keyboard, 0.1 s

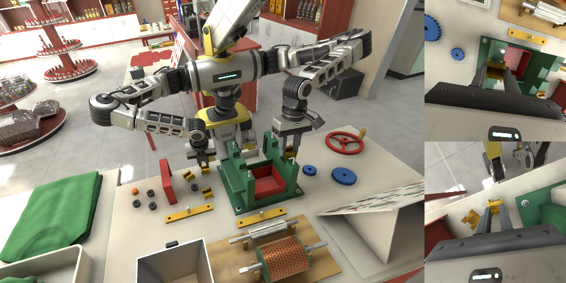R -103 609 610, -3 98 20, 99 0 12, 18. L 199 480 506, -3 99 -16, -96 -7 -25, 35. Base. Camera 661, -7 63 77, 99 11 0

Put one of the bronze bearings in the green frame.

L> f1 x10
